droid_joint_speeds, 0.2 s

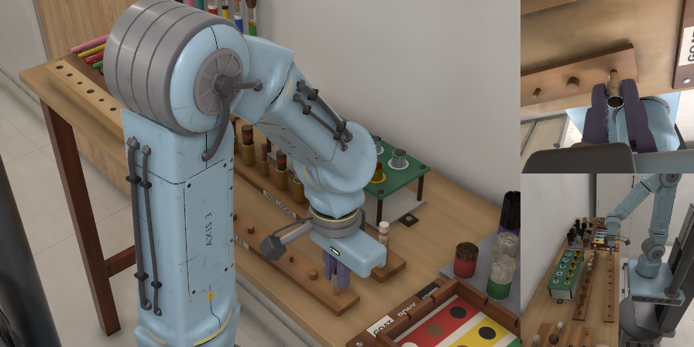R joints -16 -2 -6 143 -13 45 0, 313 45 50, 0 -1 -100, -1 -100 1, 13. Torso joints 404. Base. Camera -193 -477 765, 48 64 -60, 78 -63 -5

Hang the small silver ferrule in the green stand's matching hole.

[-0.07, -0.14, 0.10, -0.44, -0.20, 0.69, -0.03, 0.88, 0.000, 0.000, 0.000, 0.00]
